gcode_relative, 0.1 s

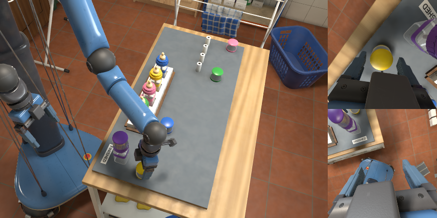R 375 -54 1110, 28 16 -95, 48 -88 0, 94. L 583 186 911, -7 -13 -99, -91 41 0, 76. Base. Camera 985 -129 1950, -44 42 -80, 62 79 7

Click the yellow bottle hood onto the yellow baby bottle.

T2 G91 G1 X-0.1 Y-0.1 Z-7.5
